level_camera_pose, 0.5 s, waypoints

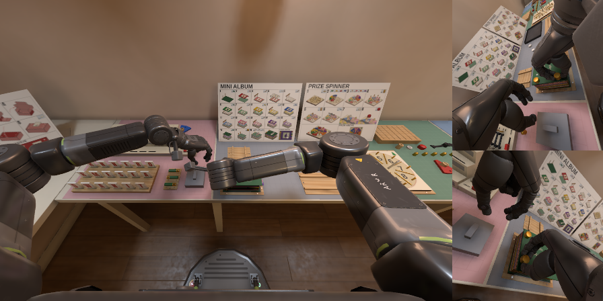R -3 527 320, 0 100 1, 23 -1 97, 13, tips 11 31 124, 23 59 126, 6 58 125, -10 42 56, -22 42 51. L -102 489 379, 0 100 0, -87 0 -50, 28, tips 15 -25 125, 24 -68 125, 6 -68 126, -10 -40 66, -21 -39 59. Base. Head 0 47. Camera 603, 0 75 66, 100 0 0
R499632330500600501523499597013t500500500i500500500m500500500r500500500l500500500 L474622345500600500413500450028t500500500i500500500m500500500r500500500l500500500 B500500500 E500500

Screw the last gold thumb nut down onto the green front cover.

R499632330500600500435500576025t503495500i500506500m500507500r500499506l500499503 L475622345500600500413500450028
